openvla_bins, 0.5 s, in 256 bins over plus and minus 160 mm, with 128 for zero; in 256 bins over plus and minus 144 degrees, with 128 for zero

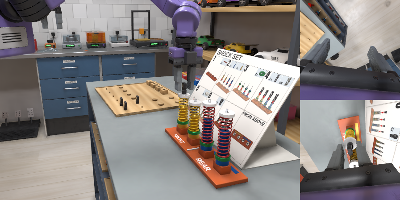R 109 -44 853, 0 95 31, 95 -9 29, 32. L -494 -372 1353, 0 95 31, -86 -15 48, 94. Base. Camera 1220, 0 -95 -31

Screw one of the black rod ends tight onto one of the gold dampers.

128 128 128 128 81 112 87 128 128 128 128 128 128 255 128 128 128
